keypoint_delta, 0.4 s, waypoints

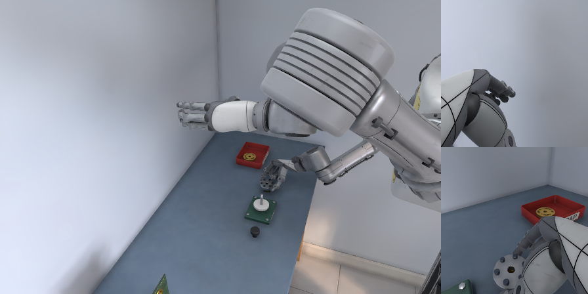R 166 902 1051, -57 78 -27, -41 2 91, 37, tips 13 14 134, 16 86 135, 7 47 80, -11 43 71. L -45 366 721, -46 25 86, 89 4 46, 104, tips 9 10 133, 25 -112 135, 7 -113 135, -11 -113 131. Base. Camera 936, -2 56 83, 100 3 0

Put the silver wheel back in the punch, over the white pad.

R500493500493500516507500483t502526496i503473494m500500495r500500495 L500500500500500500500500500 B500500500
